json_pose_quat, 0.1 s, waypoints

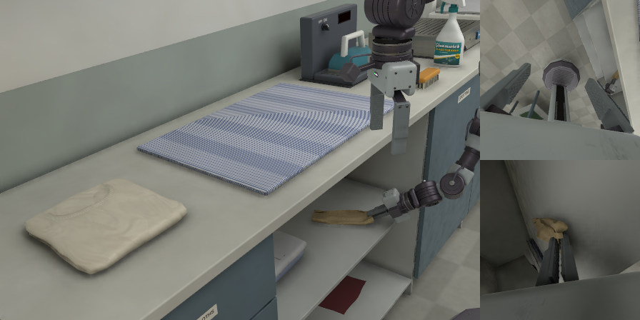R 324 -477 484, 76 -37 -53, -52 13 -84, 6. L 503 150 1076, 0 0 -100, 0 -100 0, 104. Camera 791 920 1423, -2 -90 -43, -99 7 -8
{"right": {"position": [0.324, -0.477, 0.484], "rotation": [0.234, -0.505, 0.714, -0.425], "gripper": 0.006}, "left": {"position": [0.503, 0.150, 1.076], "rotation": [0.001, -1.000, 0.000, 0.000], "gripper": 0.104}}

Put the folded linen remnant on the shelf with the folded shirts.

{"right": {"position": [0.324, -0.477, 0.486], "rotation": [0.234, -0.506, 0.712, -0.428], "gripper": 0.016}, "left": {"rotation": [0.000, -1.000, 0.000, 0.000]}}
